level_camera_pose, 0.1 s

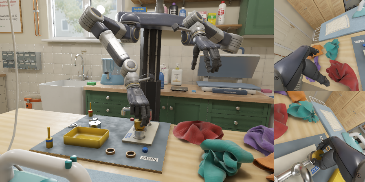R 25 263 735, 1 100 0, 38 0 -92, 33, tips 22 24 124, 23 70 125, 6 74 125, -10 40 60, -21 40 55. L 268 43 783, 0 100 0, -28 0 96, 96, tips 15 12 123, 21 -106 124, 4 -106 125, -13 -107 122, -28 -104 102. Base. Camera 352, 0 18 98, 100 -3 0
R506566434501600500538500408033t500500500i500500500m500500500r500500500l500500500 L567511446500600500472500596096t500500500i500500500m500500500r500500500l500500500 B500500500

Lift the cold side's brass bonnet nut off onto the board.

R505565433500600500569500428014t489514496i500494498m500491497r500501497l500500499 L567510446500600500472500596096
